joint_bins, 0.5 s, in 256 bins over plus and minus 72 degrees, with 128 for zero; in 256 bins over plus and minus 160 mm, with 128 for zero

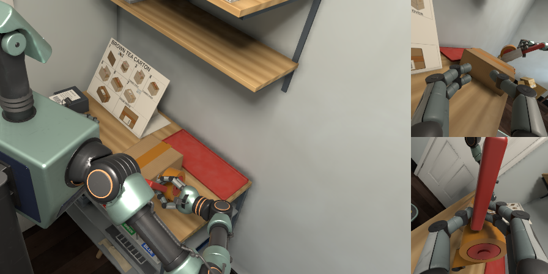R joints -28 61 110 138 -63 -67, 341 -223 208, 11 97 -22, 61 11 79, 16, tips 0 -18 145, 12 17 146, -12 12 146. L joints 9 24 69 112 -82 10, 510 198 134, 28 -96 -6, -90 -28 34, 33, tips 0 27 145, 12 -22 147, -12 -23 147. Torso joints 832. Base. Camera -374 -582 1178, 71 24 -67, 45 -88 16

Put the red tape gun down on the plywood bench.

174 103 111 80 95 172 2 128 128 128 128 128 128 128 129 129 115 140 132 152 149 144 53 128 125 128 128 129 128 128 128 128 128 128 128 128
